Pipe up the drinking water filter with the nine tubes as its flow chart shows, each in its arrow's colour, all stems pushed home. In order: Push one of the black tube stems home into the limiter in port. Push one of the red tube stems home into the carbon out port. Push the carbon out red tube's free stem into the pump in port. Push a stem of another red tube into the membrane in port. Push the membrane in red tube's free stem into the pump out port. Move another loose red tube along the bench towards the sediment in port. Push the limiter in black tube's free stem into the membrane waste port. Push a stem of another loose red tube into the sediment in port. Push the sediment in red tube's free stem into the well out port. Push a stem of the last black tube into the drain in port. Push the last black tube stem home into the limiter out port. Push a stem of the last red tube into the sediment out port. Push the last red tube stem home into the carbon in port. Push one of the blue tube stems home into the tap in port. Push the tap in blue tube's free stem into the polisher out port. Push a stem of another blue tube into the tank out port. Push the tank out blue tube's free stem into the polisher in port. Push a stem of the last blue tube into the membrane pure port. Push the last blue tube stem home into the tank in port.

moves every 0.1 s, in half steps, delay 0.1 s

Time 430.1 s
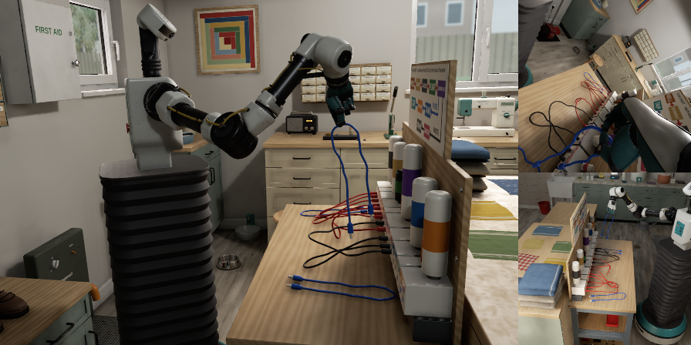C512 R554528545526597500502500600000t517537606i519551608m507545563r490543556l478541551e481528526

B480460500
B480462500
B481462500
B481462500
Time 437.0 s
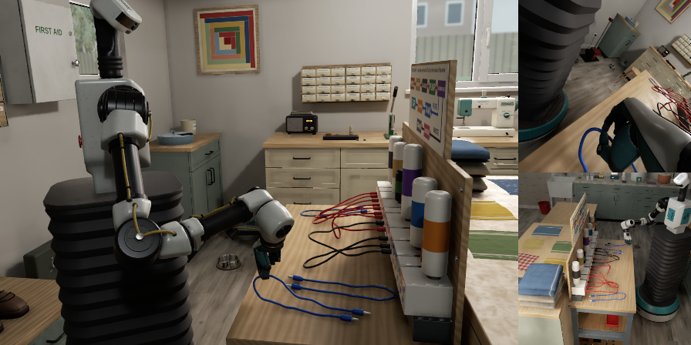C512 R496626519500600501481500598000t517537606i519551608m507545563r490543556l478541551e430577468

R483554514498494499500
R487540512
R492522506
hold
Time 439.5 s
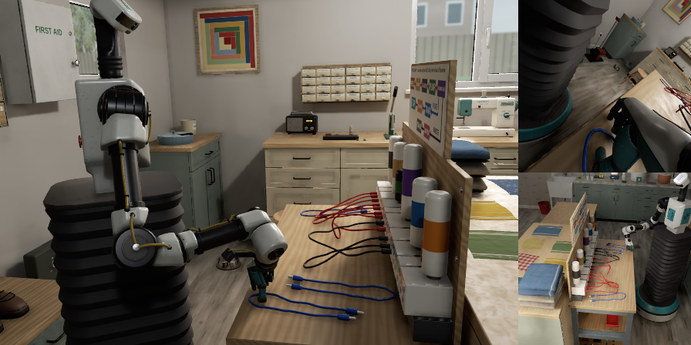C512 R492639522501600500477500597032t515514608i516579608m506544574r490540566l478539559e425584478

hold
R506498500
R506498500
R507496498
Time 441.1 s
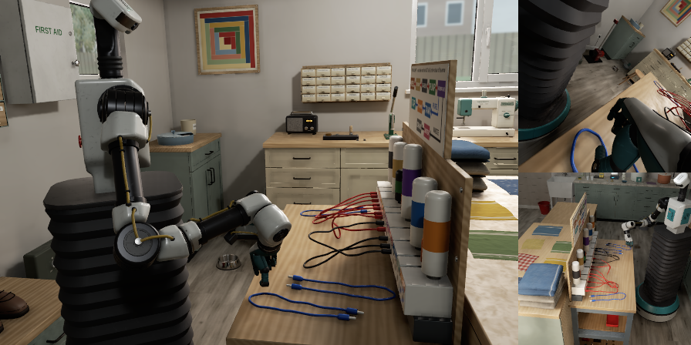C512 R495627520501600500477500597031t516515608i516579608m506544574r490540566l478539559e429579470

hold
R518496494501506496500t501504499i501494500
R540496484501516490500t502512499i502488500
R565496474500526482500
R582498465497534476500t501510499i501492499
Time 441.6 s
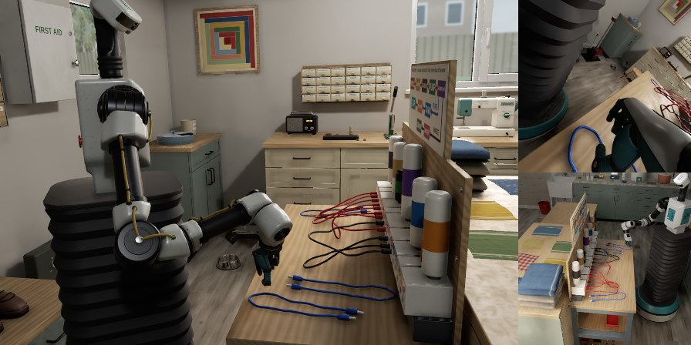C512 R498627519503600500481500598024t516520607i517573608m506544574r490540566l478539559e430578469

R596496458496540471500i500494500
R607494455493544468500t500503500i500495500
R610494454492546467500t499500500i500497499
R611494453489546467500t500506496i502488494m500500498r500500498l501500499
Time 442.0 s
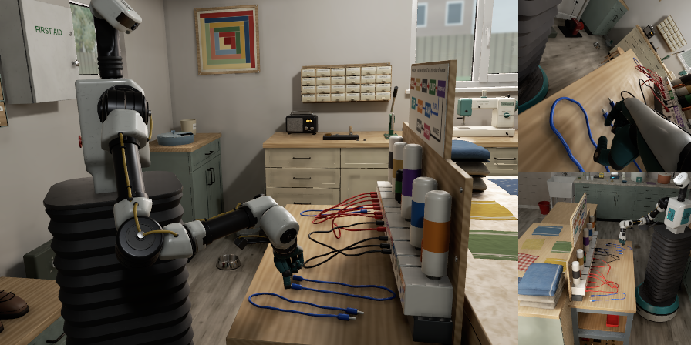C512 R516626511520598495506503600009t517530606i518564608m506544574r490540566l478539559e432575466

R606496456488544468500t500502500i500499500m501500500r499500500l501500501
R596496461485538471500t501508497i501493497m500500499r500500499l500500499
R584496466485534477500t500499502i499505503m500500501r500500501l500500501
R572494472487530481500
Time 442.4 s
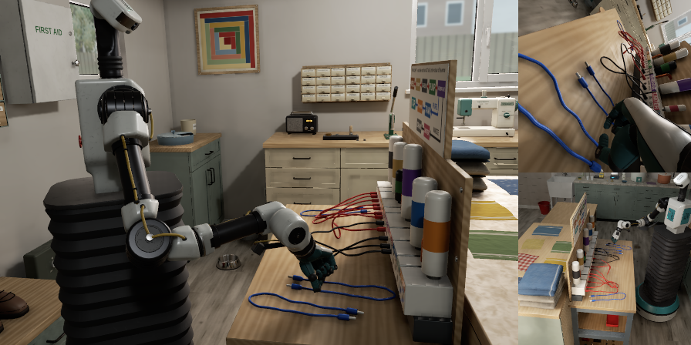C512 R536626502535592481534506594002t517534605i519558606m507543573r490540566l479539559e436578472

R555496479489524485500t500496502
R540496484491516489500
R522498493494508492500i500501500
hold
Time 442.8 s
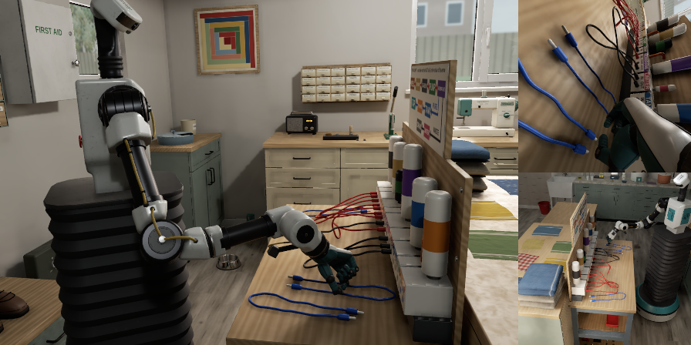C512 R548625497539587469550509586005t517532606i518562608m506543574r490540566l479539560e441581479

hold
hold
R497496503
hold
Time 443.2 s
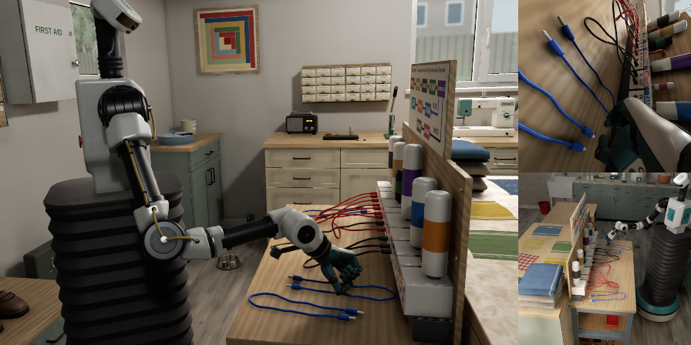C512 R550625496540585467551509586006t517532606i518562608m506543574r490540566l479539560e441581480

R496508502498504499500
R494526500497508495500
R492546501494510492500
R490554499494510492500
R492550501495508493500
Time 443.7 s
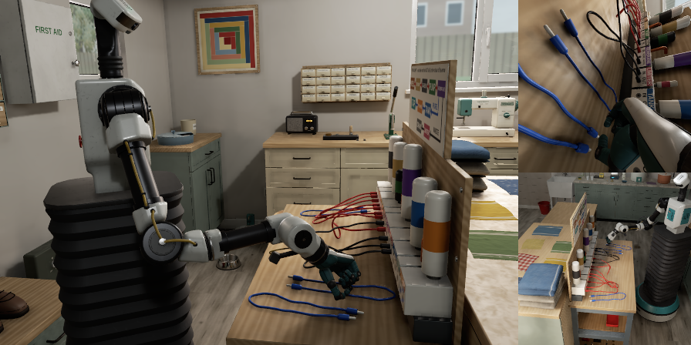C512 R549630496541584464555509583006t517532606i518562608m506543574r490540566l479539560e439583483

R496542502
R499528502
hold
hold
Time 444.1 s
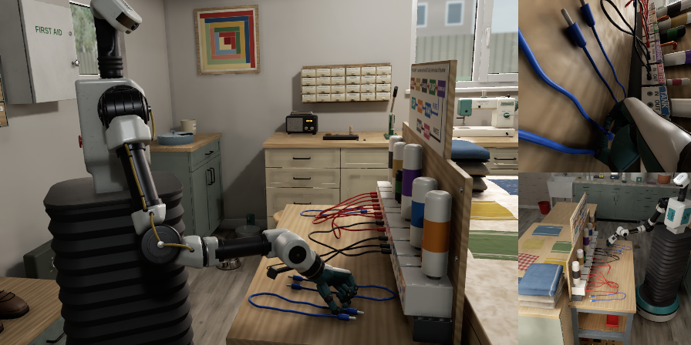C512 R548638496542582461558509581006t517532606i518562608m506543574r490540566l479539560e437586488

hold
hold
Rt500505500i500496501
hold
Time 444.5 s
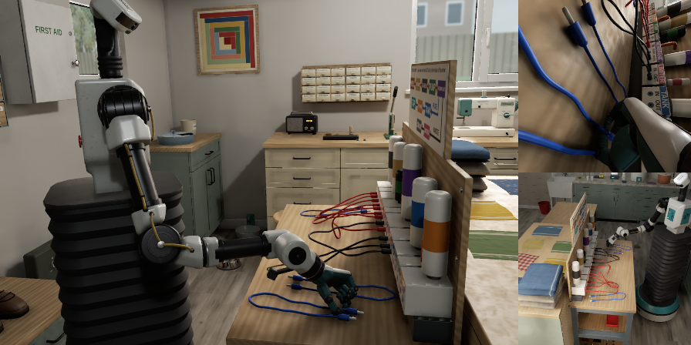C512 R548639496543582461558509581006t517532606i518562607m506543574r490540566l479539560e437586488

Ri500495500
Ri501495500
Ri501495500
Rt500497500i500495500
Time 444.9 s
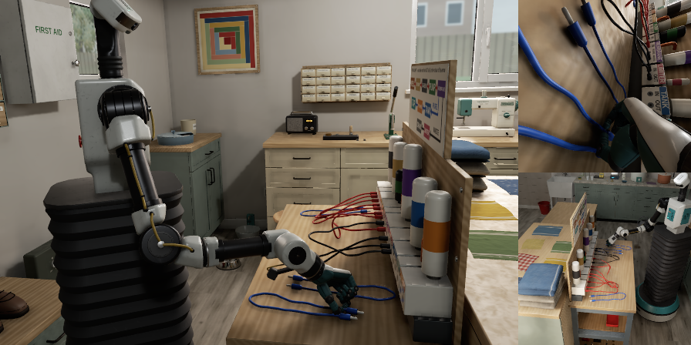C512 R548638496543582461558508581000t517536607i518557608m506543574r490540566l479539560e437586488

Ri500495500
Ri501495499
Ri501495499
Ri501495499
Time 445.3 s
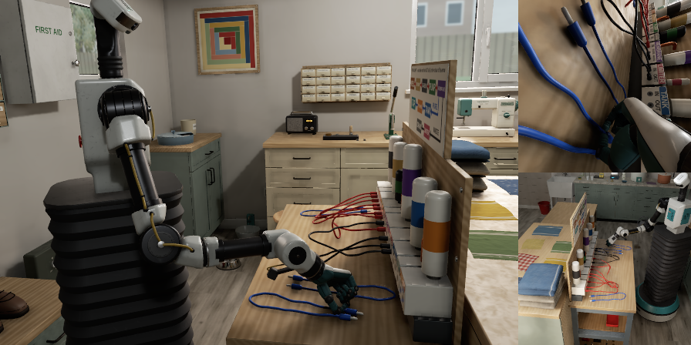C512 R548638496543582461558508581000t517533607i519553608m506543574r490540566l479539560e437586488

Rt500501499i500499499
Rt501512494i502490493m500500499r500500498l500500499
Rt503522487i505482485m500500497r500500497l501500497
Rt504528481i506477479r500500497
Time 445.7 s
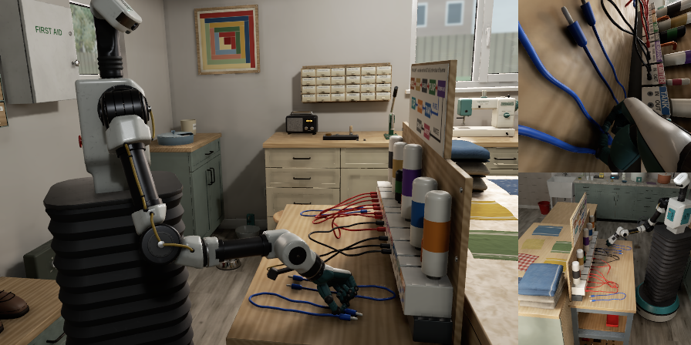C512 R548639496543582461558508581000t518534606i519551607m506543574r490540566l479539559e437586488

Rm500500497r500500497l501501497
Ri506476479m500500497r500500497
Rm500500497r500500497l500500498
Rm500500497r500500497l500500498
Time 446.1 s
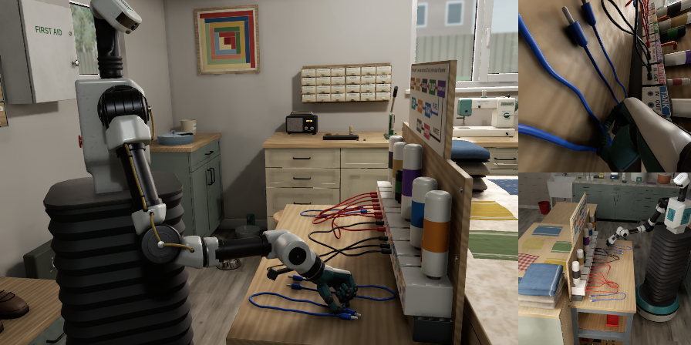C512 R548639496543582461558509581000t517536605i519551607m507544570r490540562l479540556e437586488

Rt504526481m500500497l500500498
Rm500500497r500501497l500501498
Rm500500497l500501498
hold
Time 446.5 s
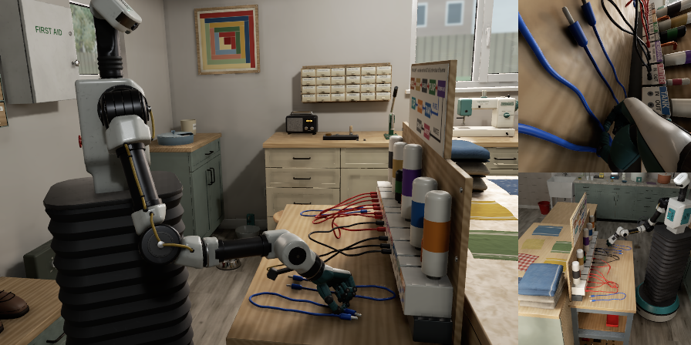C512 R548639496543582461558509581000t517537605i519552607m507544565r490541558l479541553e437586488

R499492502m500501498r500501499l500501499
R499474502i506475478l500501499
R506452505500496500500m500501499r500501499
R518432510501490498500t504523484i506477481m500501499
R537430518504482498500t503520488i505480485m500501498r499501498l500501498
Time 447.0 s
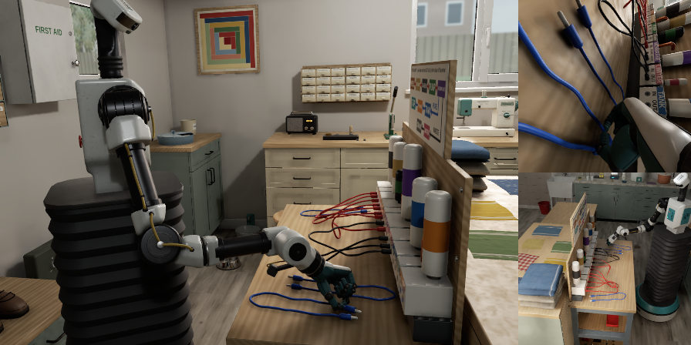C512 R548635496543582461557509582000t517537605i519552608m507545563r490542557l478542551e437585487

R559438527508472499500t502516491i503484489m500501498
R568454531510466501500t502513493i503486491r500501499l500500499
R566466530510466501500t502515491i503485489m500500501r500501500l500499501
R553476524508472499500t503518489i504482487
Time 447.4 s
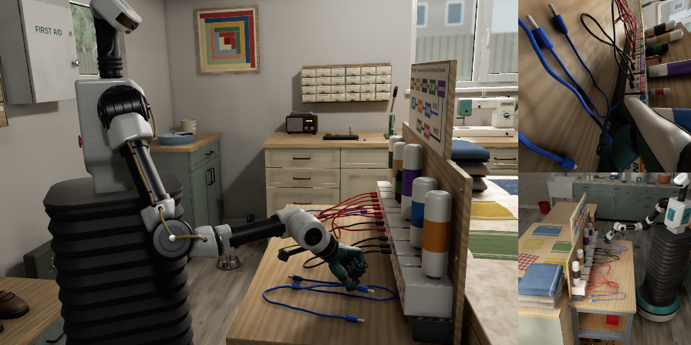C512 R558624500549583472544505590000t517536606i519551608m507546561r490543555l478543549e447581485

R537480518507480501500t503521487i505480484m500499501
R522484511506486500500t502517490i503484488
Rt502514493i503486491
Rl501500500
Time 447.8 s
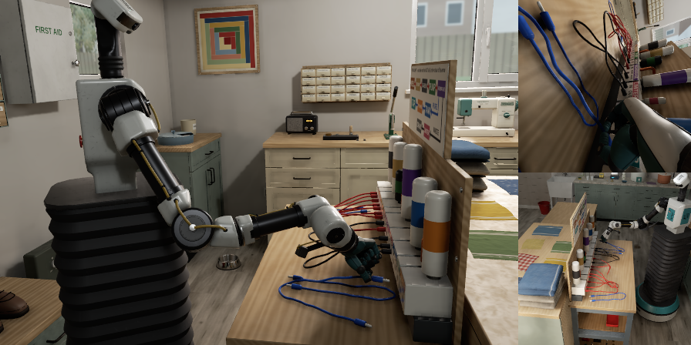C512 R567620505552584484529500596000t517536606i519551608m507545562r490543555l477542550e457576487

Ri503486490
R497496503
R499496502500498500500
R500494503500490497500
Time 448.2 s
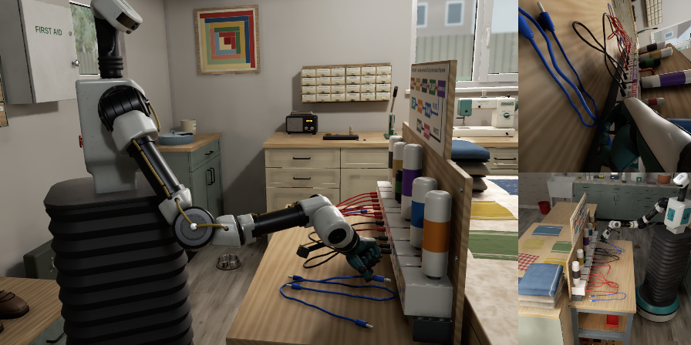C512 R567620505552584485529500596000t517536606i519551608m507545562r490543555l478542550e458576487

R503492500497482495500
R510492498498478493500
R514494496498480493500
R514496496500488497500
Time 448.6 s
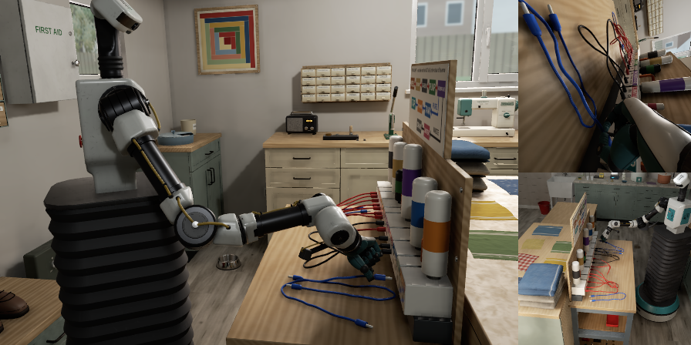C512 R568620505556582489519500598000t517536606i519551608m507545562r490543555l478542550e460575486

R513496498
R511494499
R511494499
R506496500
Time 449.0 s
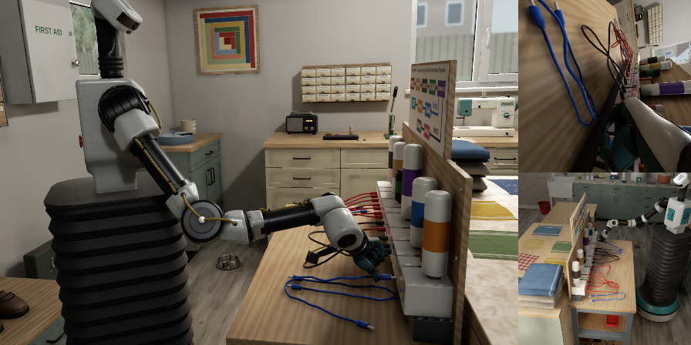C512 R571620504557582492514500599000t517536606i519551608m507545562r490543555l478542550e463572487

hold
Rt502517490i504484488r500500501
Rt503520488i505482486
Rt503522486i505480483
R502496501t504526482i506477479
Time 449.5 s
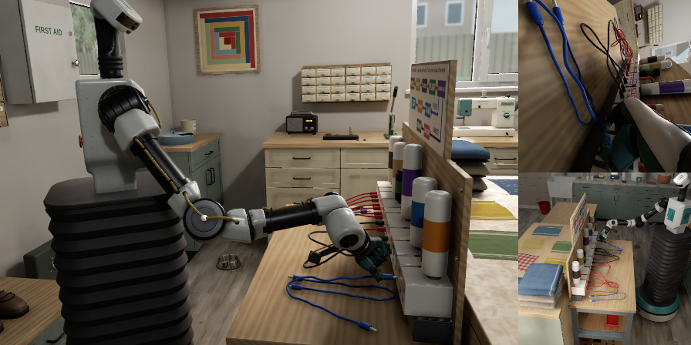C512 R572620504557582492514500599000t517536606i519551608m507545562r490543556l478542550e465572487

R503496500t505528480i507475477
R507496501500500497500
R511494499498500496500
R515494497500500494500
R518492497
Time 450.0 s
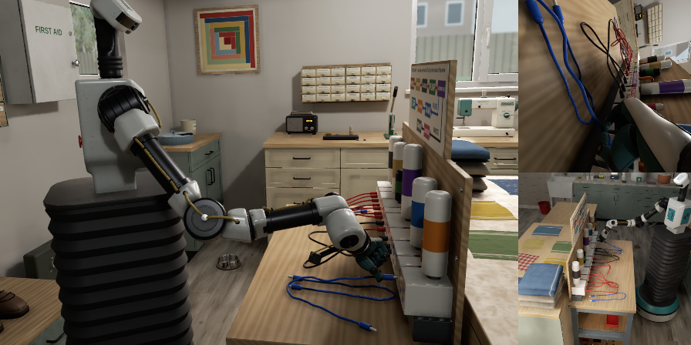C512 R573620504558581492514500599000t517537606i519551608m507545562r490543556l478542550e465571488

R521494497500500497500
R529490496
R532490496
R531492498t504527481
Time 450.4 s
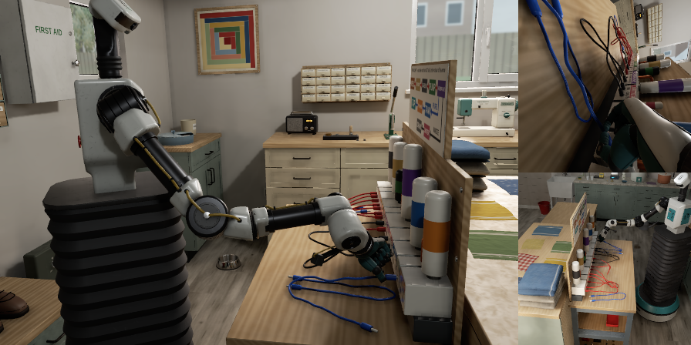C512 R575619503559580491514500599000t517537605i519551608m507545562r490543556l478542550e467570489

R528488498
hold
R518490500i506475479
R505492504
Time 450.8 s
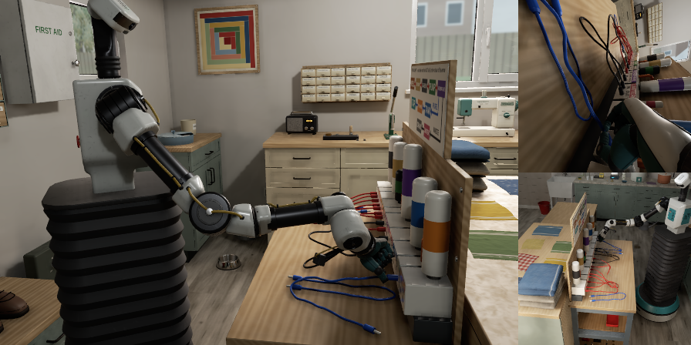C512 R575620503558581492514500599000t518537605i519552607m507545562r490543556l478542550e469569490

R498494506
R498494506
Ri506475478
hold
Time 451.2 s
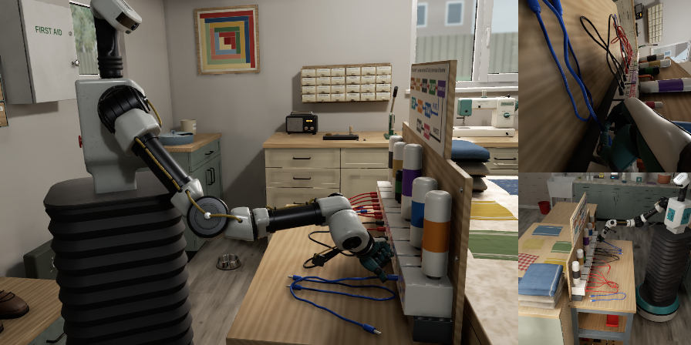C512 R575620503559580491514500599000t517537606i519552608m507545562r490543556l478542550e467571488

hold
Rt504524483i506478480m500500501l500500501
R499496504t502513493i502491491m500499505r500498504l501498502
R497496503t500497499i499508498m500499508r500496506l501497505
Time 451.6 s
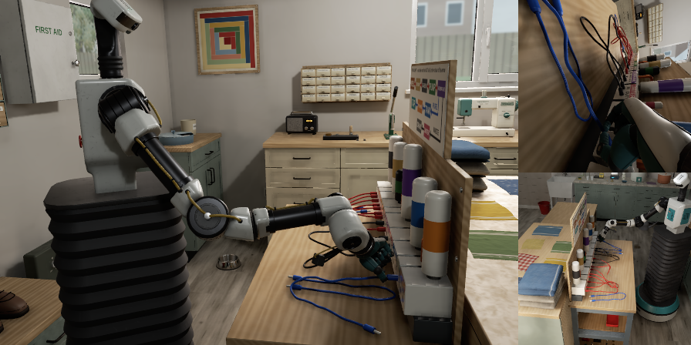C512 R575620503559580491514500599000t517537606i519552608m507545562r490543556l478542551e467571488

R497494503t500491502i498515500r500499505l501498508
R496484505t499489503i497516501m499500506r500500503
R493474505t500490501i499509501m499500502r500500502l500500503
R493464502t500496499i500502500m500500504r500500502l500500501
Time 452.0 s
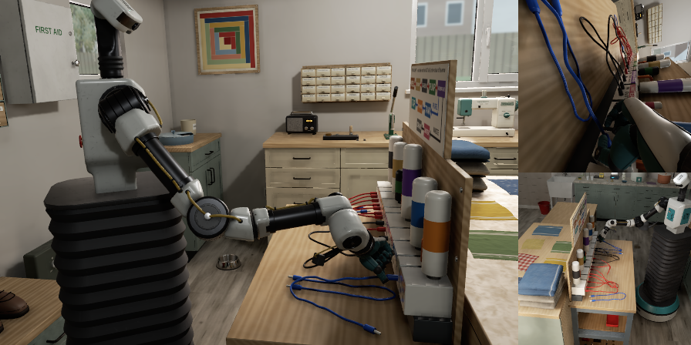C512 R575619504559580492514500599010t517529607i517565608m506544571r490541562l479539558e466571488

R490460499t500501499i500499500r500500502
R484464491500508500500m500500502r500500502
R472478481500518503500i500499500r500500502
R458500459502534504500
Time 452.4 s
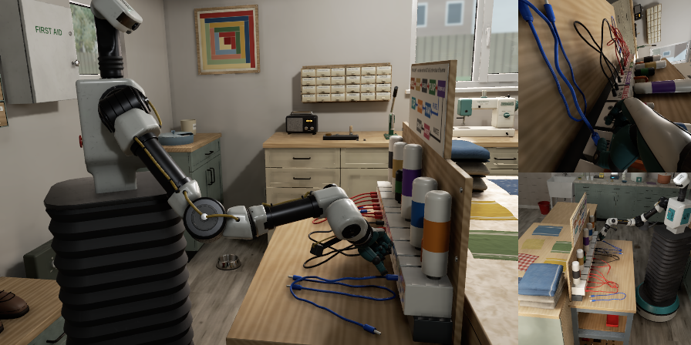C512 R574613503559580491516500599014t517526606i517567608m506544574r490540565l479539559e464571485

R451518437503548505500
R447534426505556507500
R451540424506558508500
R458540432505552507500
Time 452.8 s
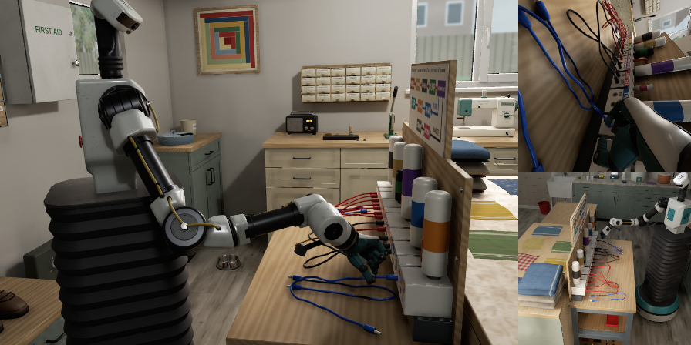C512 R565616492551582477542499591013t517527606i517567608m506544574r490540566l479539559e453575477

R466536442505546504500
R472528455503534503500
R479520466503526503500
R489510482502514501500
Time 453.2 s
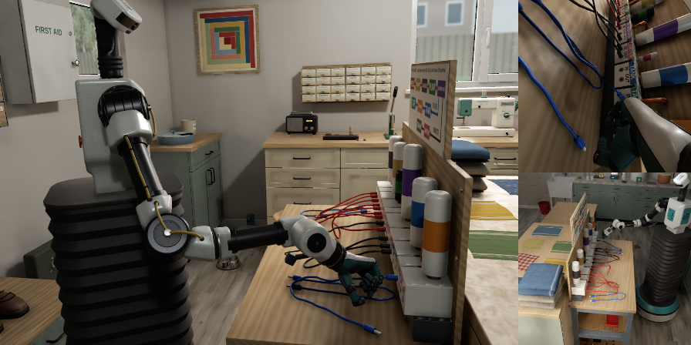C512 R558624479539585466568498574013t517527606i517567608m506544574r490540566l479539559e445576474

R495502493
hold
hold
R496518505495502496500
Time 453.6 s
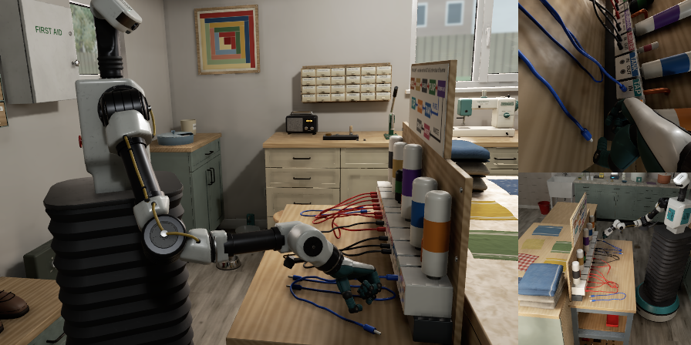C512 R557625477537586464572498569013t517527606i517567608m506544574r490540566l479539559e443577473

R496538505492502494500t500503499i500496499m500500499r500500499
R493556505491502492500t500501500i500499500m501500500r500499500
R496552505492502494500t501504498i501495498m500500499r500500499l500500499
R496548505495502496500t500499500i500501500m500500501r500500501l501500500
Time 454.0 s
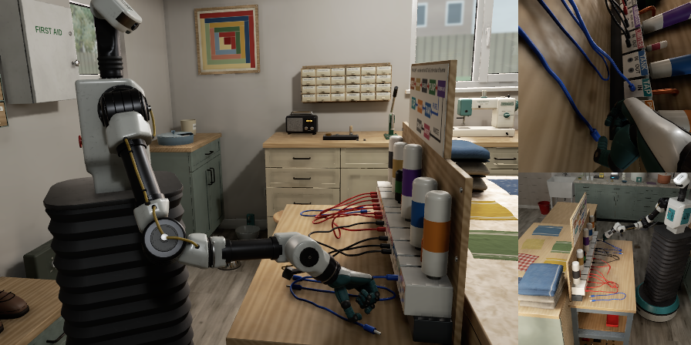C512 R556633477539583460573498568010t517529606i518565607m507543574r490540566l479539559e442579477

R497536503497500497500t500499501i500501501l500500501
R497520500l500500501
hold
hold
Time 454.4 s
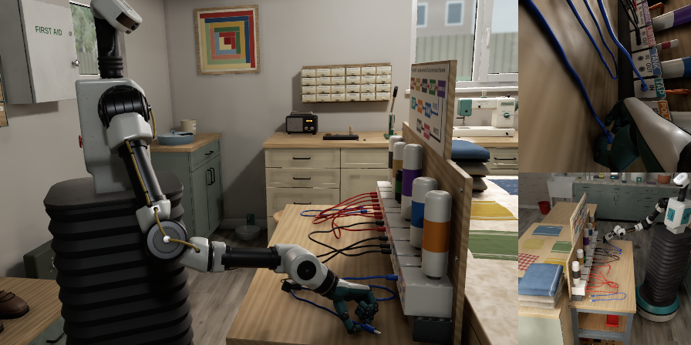C512 R556639477541581459573498568010t517529606i518565607m506543575r490540566l478539560e442582482

Rt500505500i500495500
hold
hold
Ri501495500
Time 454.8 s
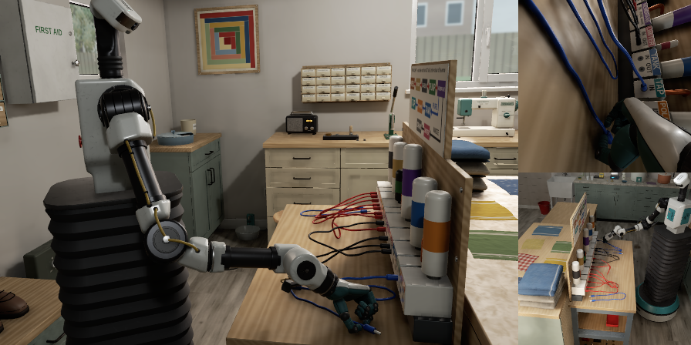C512 R556639477541581459573498568005t517533606i518561608m506543575r490540566l478539560e442582482

R497500500t500501500
Rt500502500i500495500
Rt500503500i500496500
Ri500496500
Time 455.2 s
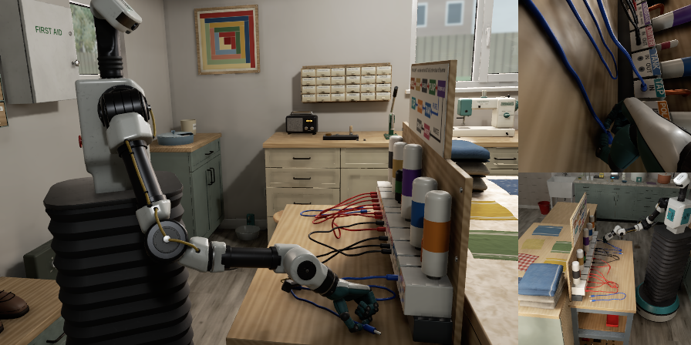C512 R556639477541581459573498568000t517535606i519557607m506543575r490540566l478539560e442582482

Rt500503500i500496500
Rt501498500i501495500
hold
Ri501495499
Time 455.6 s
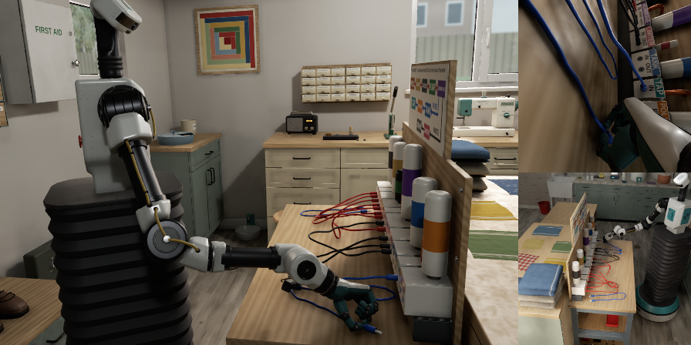C512 R556639478541581459573498568000t517535607i519554608m506543575r490540566l478539560e442582482

Ri500495499
hold
Ri501495499
Rt500507497i501495497m500500499r500500499l500500499
